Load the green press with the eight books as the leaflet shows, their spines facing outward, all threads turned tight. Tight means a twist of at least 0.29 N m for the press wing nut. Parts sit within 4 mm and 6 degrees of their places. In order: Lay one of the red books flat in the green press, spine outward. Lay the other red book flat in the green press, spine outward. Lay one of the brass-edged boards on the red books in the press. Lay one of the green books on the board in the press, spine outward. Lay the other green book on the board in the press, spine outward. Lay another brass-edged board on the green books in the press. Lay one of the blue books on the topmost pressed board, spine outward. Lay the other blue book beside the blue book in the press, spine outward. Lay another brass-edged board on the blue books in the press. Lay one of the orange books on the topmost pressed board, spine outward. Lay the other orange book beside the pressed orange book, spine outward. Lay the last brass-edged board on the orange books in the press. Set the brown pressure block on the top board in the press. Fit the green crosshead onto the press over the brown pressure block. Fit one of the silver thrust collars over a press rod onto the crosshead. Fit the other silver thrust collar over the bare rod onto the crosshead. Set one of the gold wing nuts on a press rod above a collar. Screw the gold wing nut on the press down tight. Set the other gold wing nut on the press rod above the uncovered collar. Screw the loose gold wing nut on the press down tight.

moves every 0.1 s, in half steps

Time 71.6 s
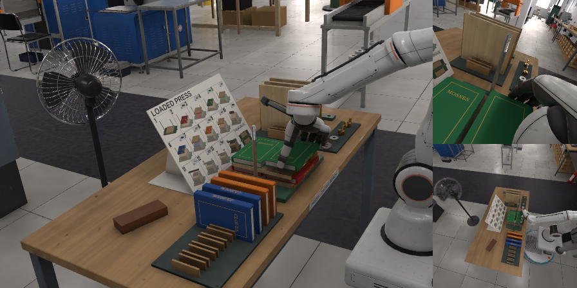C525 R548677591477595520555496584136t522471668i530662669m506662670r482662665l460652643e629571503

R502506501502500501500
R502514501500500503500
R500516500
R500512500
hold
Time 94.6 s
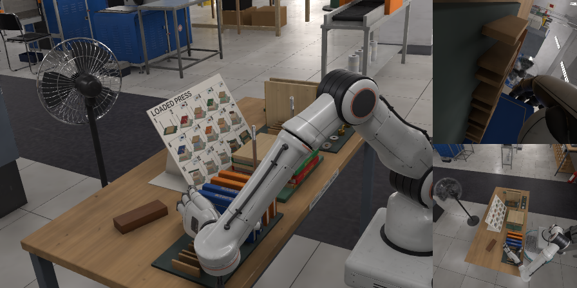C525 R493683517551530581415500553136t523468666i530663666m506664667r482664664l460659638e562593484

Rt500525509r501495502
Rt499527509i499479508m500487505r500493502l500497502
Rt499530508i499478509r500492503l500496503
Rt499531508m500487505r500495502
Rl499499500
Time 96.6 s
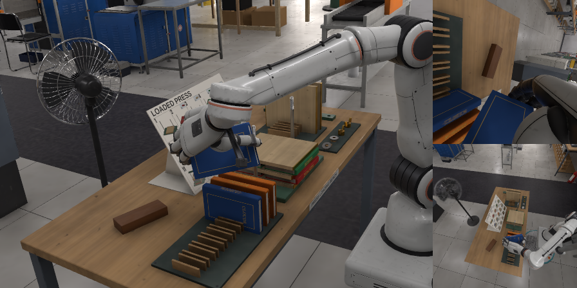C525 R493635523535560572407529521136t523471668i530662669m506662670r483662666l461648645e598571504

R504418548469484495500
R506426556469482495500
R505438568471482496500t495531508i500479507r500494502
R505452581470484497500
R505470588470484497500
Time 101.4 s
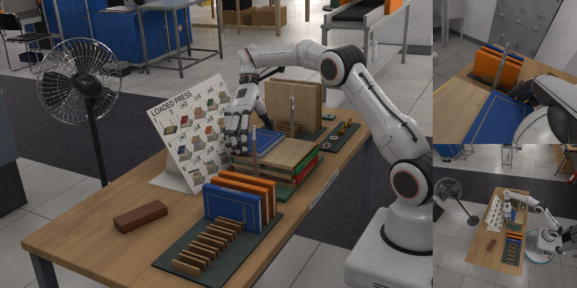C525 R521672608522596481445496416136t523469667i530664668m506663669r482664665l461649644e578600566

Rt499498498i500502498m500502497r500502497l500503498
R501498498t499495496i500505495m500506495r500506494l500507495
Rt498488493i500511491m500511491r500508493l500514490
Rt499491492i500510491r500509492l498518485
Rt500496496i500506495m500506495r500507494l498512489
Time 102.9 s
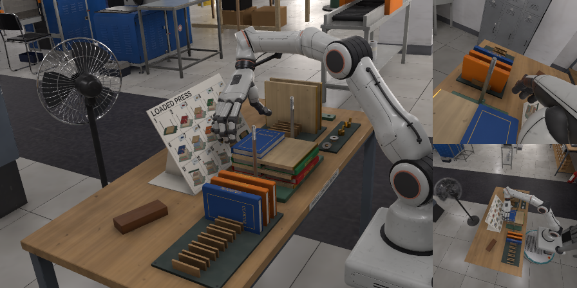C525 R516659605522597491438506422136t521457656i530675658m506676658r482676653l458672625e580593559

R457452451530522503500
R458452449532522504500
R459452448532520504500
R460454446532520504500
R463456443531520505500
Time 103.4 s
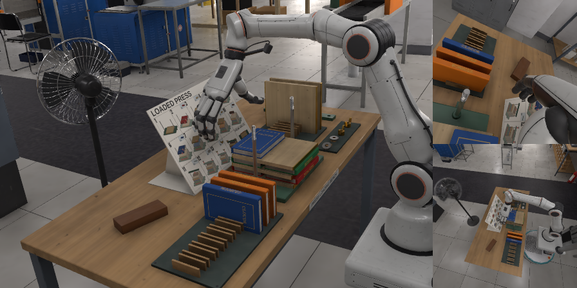C525 R504647592522596515423527442136t521457656i530675658m506676658r482676653l458672625e587579538

R464456438531518505500
R466458435532518504500
R467462433532518504500
R468466429531518505500
R469470425531518505500
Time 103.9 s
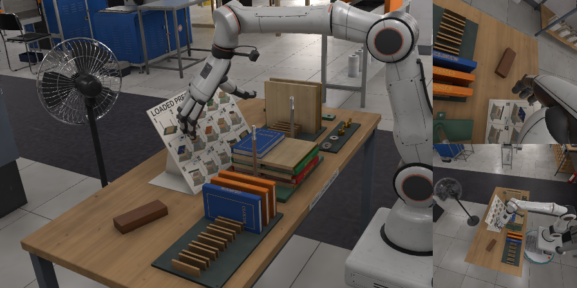C525 R495637578526590536415539465136t521457656i530675658m506676658r482676653l458672625e595573521

R472476420532516504500
R475482417532516504500
R477488416531516505500
R480496413532516507500
R483508413532514507500
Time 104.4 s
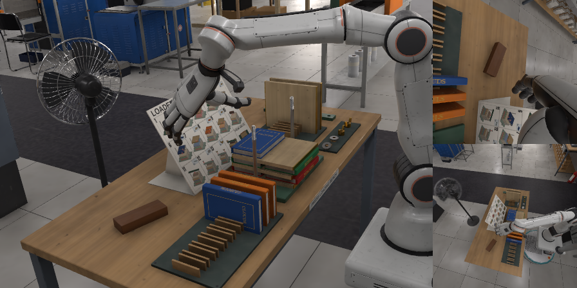C525 R488633554531574559409541496136t521457656i530675658m506676658r482676653l458672625e600571512

R485520409532514507500
R490534413530516507500
R495546416530516507500
R501558421531516508500
R505566429531516508500
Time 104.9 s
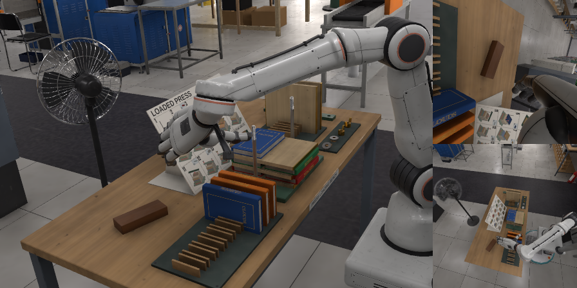C525 R486643532536557574407531522136t521457656i530675658m506676658r482676653l458672625e593573505

R509576437530516507500
R513582445530516507500
R517590453531518508500
R517592460530518510500
R520596470527518510500
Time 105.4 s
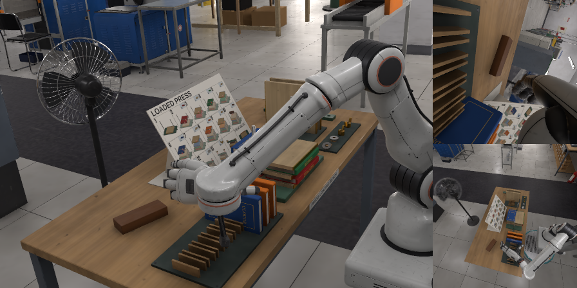C525 R489666518544539581410511543136t521457656i530675658m506676658r482676653l458672625e577580493

R523590479526518509500
R522574494522514507500
R519550504515508503500
R514524508506504502500
hold
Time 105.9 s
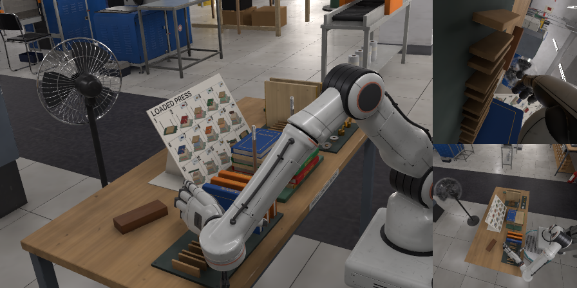C525 R494680517549530582414499552136t521457656i530675658m506676658r482676653l458672625e565590484

R502500501
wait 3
R503498502
R502498504
R502498504
hold
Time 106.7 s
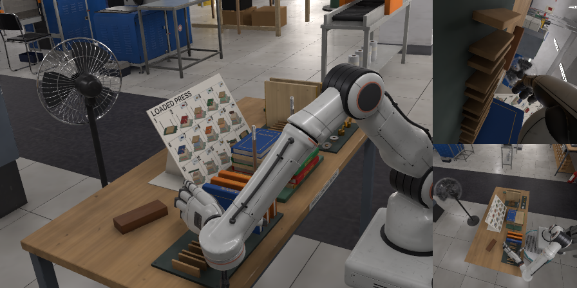C525 R494680518549530582414500552136t521457656i530675658m506676658r482676653l458672625e565590485

hold
R510504517500502500500
R519510534
R525512541500502500500
R521510535500502500500
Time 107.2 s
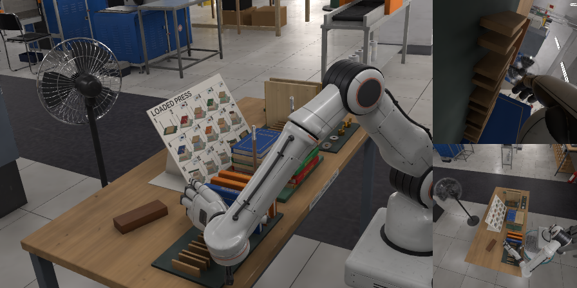C525 R497682523550530581415500553136t521457656i530675658m506676658r482676653l458672625e565589487

R512506521
hold
hold
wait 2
Rt500504505i500494505m500494505r500494505l502494506
Rt500511509i500489510m500488510r500488510l502489511
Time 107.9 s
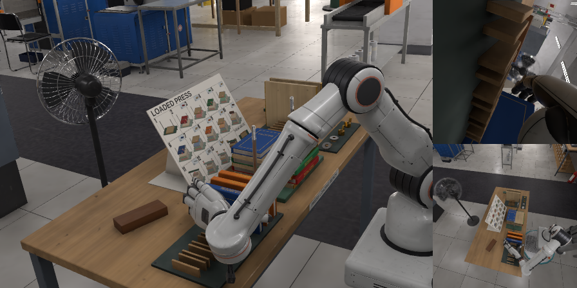C525 R498683526551530581415500553136t521460659i530672660m506673661r482673656l459669629e565588488

Rt500511509i500488510m500488510r500488510l501488511
Rt500508505i500487509m500488509r500488509l500489509
Rt500504503i500496501m500499499r500499500l500496503
Rt500508502i500492502m500497498r500497501
Rt500521508i500487503m500495498r501496501
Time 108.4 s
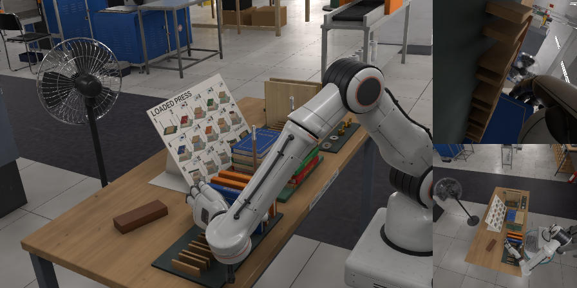C525 R498683526550530581415499553136t522469666i530663667m505664667r482664664l460658638e565588488

Rt500525509i499483505m500492501r501496501
Rt499525509i499479508m500488505r501496501l500500501
Rt499530509i500478509m500487506l500495504
Rt499531508r500497501
Rt499532508i500478508m501487504l500495503
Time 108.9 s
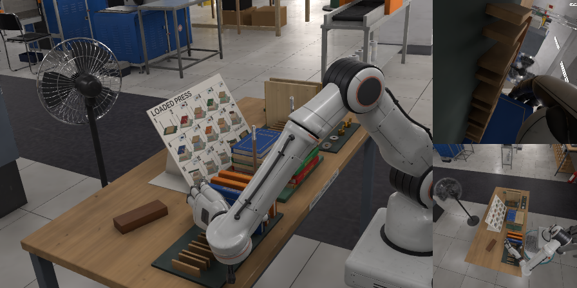C525 R498682526550530581415499552136t522471667i530662669m505662670r483663664l460653642e566588488

R505500504498502499500
hold
hold
Rt497531508
R505496504
R504476505
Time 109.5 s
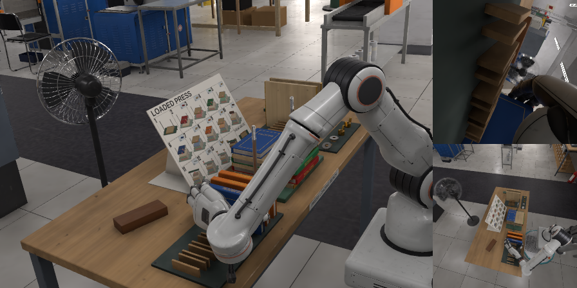C525 R498682526550530581415500552136t523471668i530662669m506662670r483663664l461647645e566588488

R504450505500504500500
R505424504498506506500
R506412505496510512500
R504406508495516521500t495531508r500496502
R502400507494520528500
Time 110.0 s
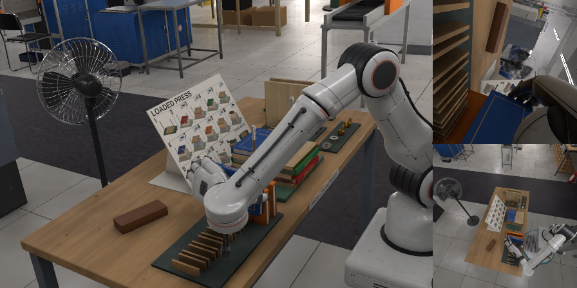C525 R499664526552537577418494558136t523471668i531662669m506662670r483663664l461647645e575581493

R506398509495520531500
R509400514495520531500
R513404519493520530500i499479507r501495502
R516406522494520528500
R521410528496520529500
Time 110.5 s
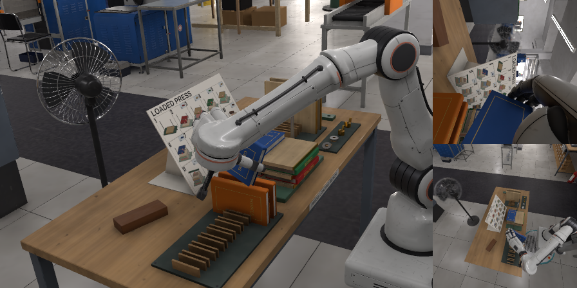C525 R501639530551558564435477573136t522471668i531662670m506662670r483663664l461647645e587575500

R528414536494520528500
R538424546493522530500
R547438554493522530500
R554458562494520528500
R559476568494520528500
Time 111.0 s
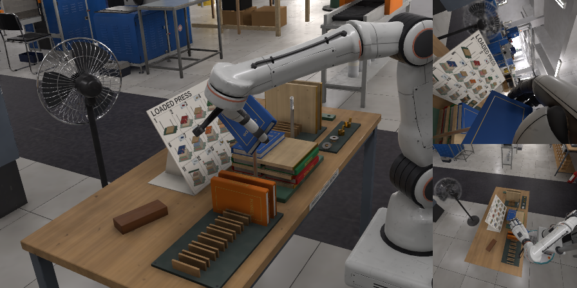C525 R511622542542576549459467585136t521471668i531662670m506662670r483663664l461647645e602571507

R562496568494522528500
R562508568494522528500
R563516566494522528500t497531508r500494502
R562522564494522528500
R559530561494522528500
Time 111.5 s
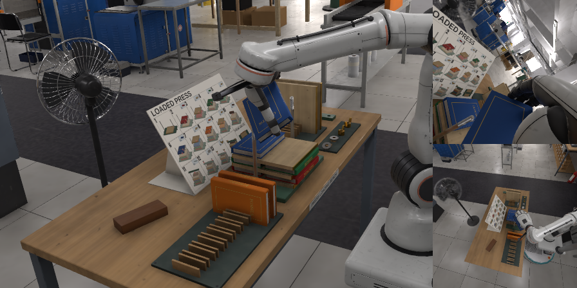C525 R527625559529589535487467594136t521471668i531662670m506662670r483662664l461647645e621570510

R559534558493522530500
R556536556496522529500
R554540558496524529500
R548546556496524529500
R542552554496524529500
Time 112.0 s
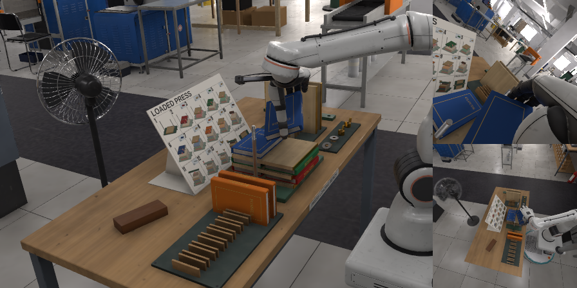C525 R540637574509597524517474595136t521471668i531662670m506662670r483662664l461647645e636572506

R535556551497524528500t498531508i498480506
R530560550497524528500
R526566546497524528500
R522570541497524528500
R517570535497522528500
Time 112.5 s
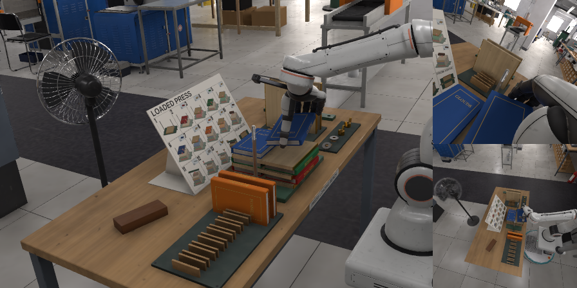C525 R547654587488597519543488590136t521471668i530662670m506662670r482662664l461647645e637573500

R515570531497520525500m500488503r501493503
R510562520499516519500
R504548508500510510500
R502528501
hold
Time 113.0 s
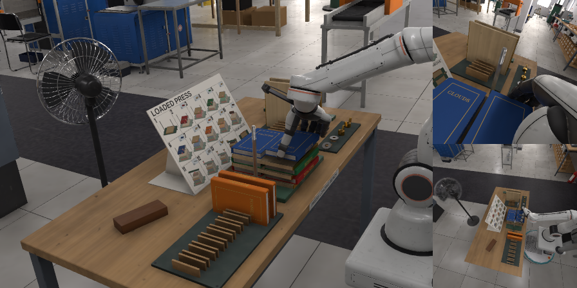C525 R549668591476595519555497584136t521471668i530662670m506662671r482662665l461647645e633572500

hold
R500498500500500500500
Ri499481506r502492503
R500504500
R498512499500500497500
R498516499
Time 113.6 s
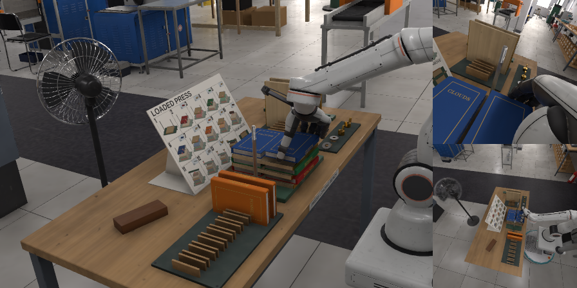C525 R548670591477595519555496584136t521471668i530662670m506662671r482662665l461647645e632572501

R498516499
R501510498
hold
hold
hold
R500498500500500500500
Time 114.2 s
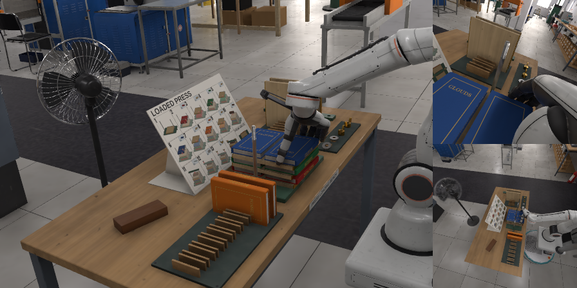C525 R548672591477595519554497584136t522471668i530662670m506662671r483662665l461647645e631571501

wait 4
Rr501491503
hold
hold
Rt500525508i499487505m500492502r501494502l499503498
Rt498506502i500496501m500498500r500498501l500501499
Rt500499500i500501500m500501500r500501500l500501500
Rt499499499i500501499m500501499r500502499l500502499
Rt500498498i500501498m500502498r500502498l499504498
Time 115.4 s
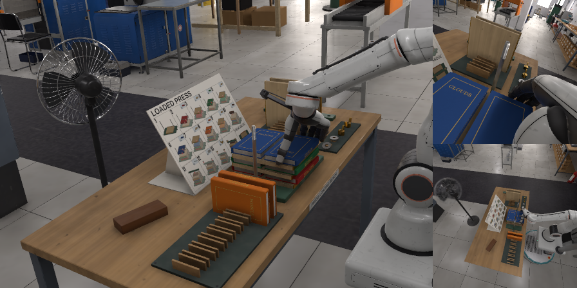C525 R548672591477596519554497584136t522469667i530664669m506664670r482664664l461647646e631571501

Rt507497498i500502498m500502498r500502497l500503498
Rt501495496i500506495m500506495r500506495l500507495
Rt498489493i500511491m500510491r500508492l499517487
Rt495491491i500510491m500510491r500509492l497522482
Rt498495494i500506494m500506494r500507494
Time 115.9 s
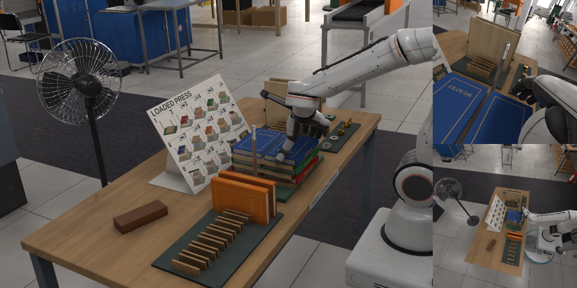C525 R548672591477595519554496584136t521456657i530675658m506675660r482674655l460667631e631571501

Rl498509491
hold
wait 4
R500502500
hold
R500500500501500498500
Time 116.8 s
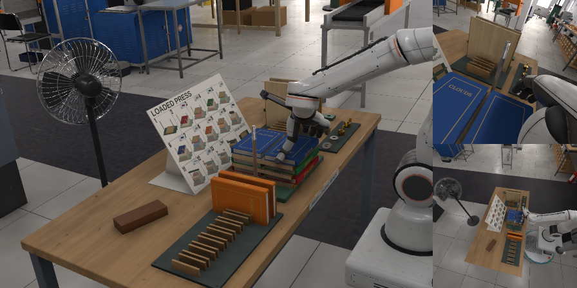C525 R548672591477595519554497584136t521457656i530675657m506676658r482676653l459670627e631571501

hold
hold
R501498498t500500501i500499501l500499502
R502486494t500505506i500493506m500494506r500494506l501493507
R503470492t500513509i500488510m500488510r500489510l501488511
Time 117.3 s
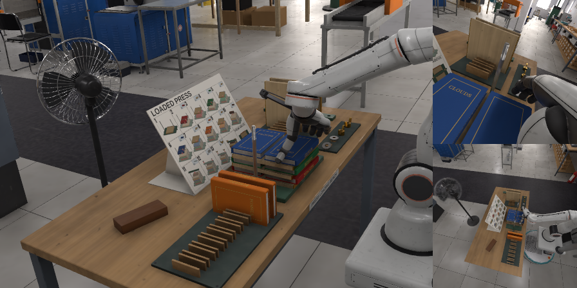C525 R548671591478596519554496584136t521458658i530674659m506675660r482675654l459668629e631571501

R505452506500502500500t500512508i500487510m500488510r500488510l501490509
R510440527501504498500i500488509m500487509r500487509l501489509
R518436550501504496500t500503502i500488508m500488508r500488508l500488508
R523434567502504494500t500501501i500488508m500488508r500488508l500489508
R524434572505506494500t500501501i500488506m500488505r500489506l500490506
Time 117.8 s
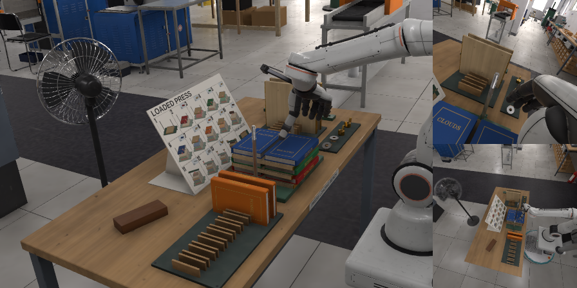C525 R552655600480596520557494582136t521471667i530654674m506654675r482655670l460649645e632572499

R522436571506508492500t500504503i500487504m500488503r500488503l500492505
R521436573506506492500t500509505i500488502m500488501r500488501
R520436574506504492500t500511506i500491500m500488500r500488500l500496502
R519438576506504492500t500513506i500490500m500488500r500488500l501495502
R513444580507504490500t500512504i500489500m500488500r500488500l501492504
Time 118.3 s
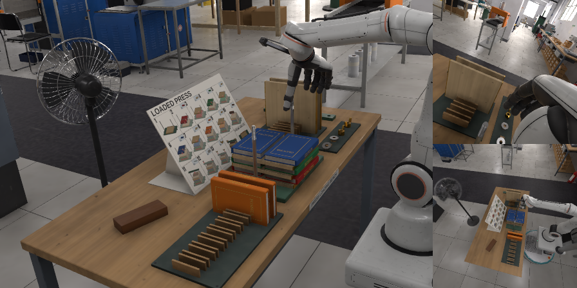C525 R558636622489596524560487579127t521485675i530633678m506633678r482634673l461638651e623570503

R509452586507502490500t500511502i500488500m500488500r500488500l500499501
R507464592507502490500t500509501i500489500m500488500r500488500
R509478596508500489500t500510500i500488500m500488500r500488500l500499501
R508490598510498490500t500512500i500488500m500488500r500488500l500493503
R508500598510498490500t500511500i500488500m500488500r500488500l501491503
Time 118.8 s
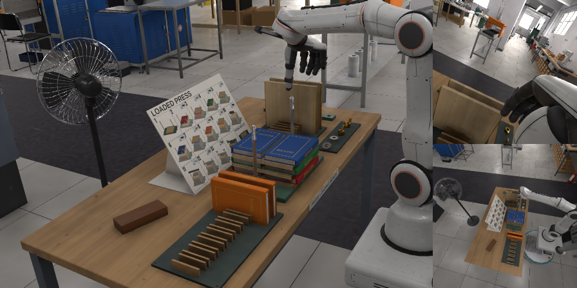C525 R560630645497596528558479579093t521501677i530616678m506615678r483616673l461633653e611570516

R510510597510498490500t500511500i500488500m500488500r500488500l500490502
R512518596511496488500t500511500i500488500m500488500r500488500l500489501
R513522594511496488500t500511500i500488500m500488500r500488500l500487500
R513530590511496488500t500511500i500488500m500488500r500488500l500488500
R514536582511496488500t500512500i500494500m500495500r500495500l500488500
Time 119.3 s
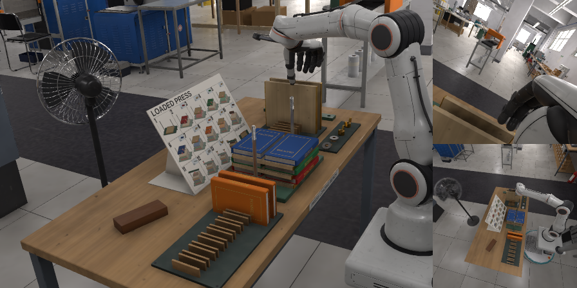C525 R565636674507594534552467579053t521520677i530595678m506594678r483595673l461612655e601574533

R510542557509496492500t500512500i500494500m500495500r500495500l500487500
R504540528t500512500l500488500
R501524506506498499500t500513500l500488500
R501508498t500513500l500495500
Rt500509498i500495499m500497499l500496500
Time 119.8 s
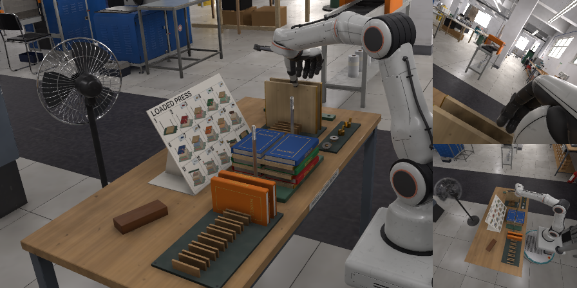C525 R566642680509592538550463578030t522539677i530591678m506591678r483592673l461596655e599576539

Rt500502500i500500499m500499500
Rt500503499i500499499
Rt500501501i500503501
Rm500501500
hold
hold
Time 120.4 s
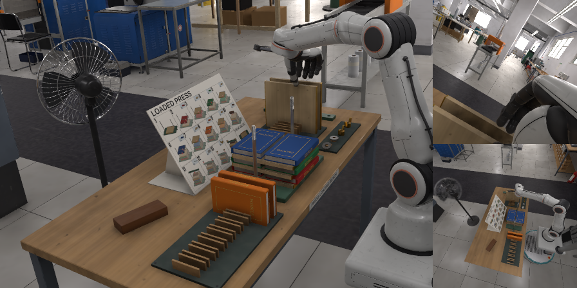C525 R566642680509592538550463578027t522542677i530591678m506591678r483592673l461594655e599576539

R501516496
R501534496
R501542498
R501538498
R501522498
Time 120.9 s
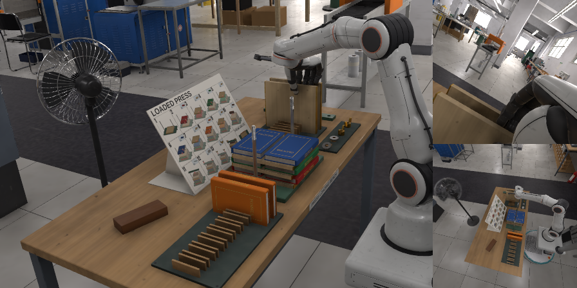C525 R566651680509592538550463578027t522542677i530591678m506591678r483592673l461594655e598577540

hold
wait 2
Rt500506500i500493500m500495500r500495500l500495500
hold
Rt500506500i500493500m500495500r500495500l500495500
Rt500505500i500493500m500495500r500495500l500495500
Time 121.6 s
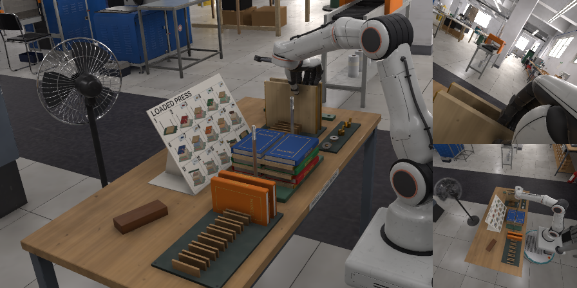C525 R566652680509592538550463578015t522548677i530584679m506586678r483587673l461589655e598577540

Rt499505500i500493500m500495500r500495500l500495500
Rt499500500i500497499m500495500r500495500l500495500
Rm500495500r500495500l500495500
Rm500494500r500495500l501500500
Rt501511497i499494498m500499499r500493500l501499500
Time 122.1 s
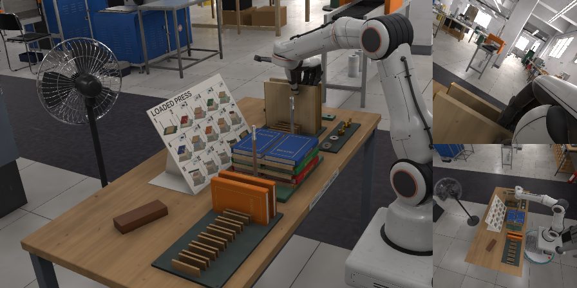C525 R566651680509592538550463578011t521548677i530581678m506580679r483580673l460583655e598577540

R501500498t502527491i499486496m500497497r500497499l500499500
Rt504540484i499480493m500493495r500494497
Rt505542482i499478491m501491495r501492497l500497499
Ri498478491r501493497
Rt504540483r501493497
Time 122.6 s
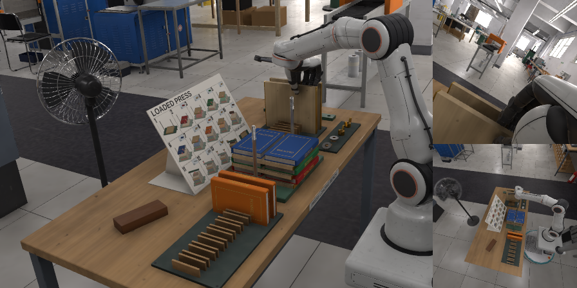C525 R566652680509592537549463579007t522551677i531579678m506579677r482579674l461583655e598577540

R501498498501502498500m500491496r501492497
Rr501493497
hold
R503492500498502503500
R503480502490502507500
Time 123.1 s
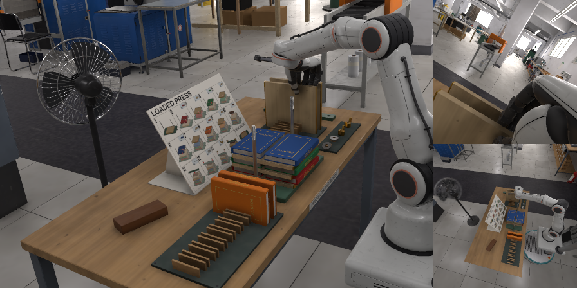C525 R566652680509592537549464579007t522551677i530579678m506579678r482579674l461583655e598577540

R506464505482504511500
R506450505475502517500
R506442505473502520500
R506440505475502517500
R506434499480498517500
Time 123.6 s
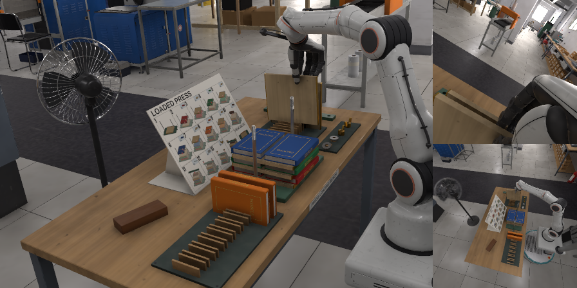C525 R567641681496599514554490584006t522551677i530578678m506578677r482576672l461581654e599579546

R510420490485494521500
R518404476487492525500
R519400461484490528500
R516400452483488530500
R512406444482486531500
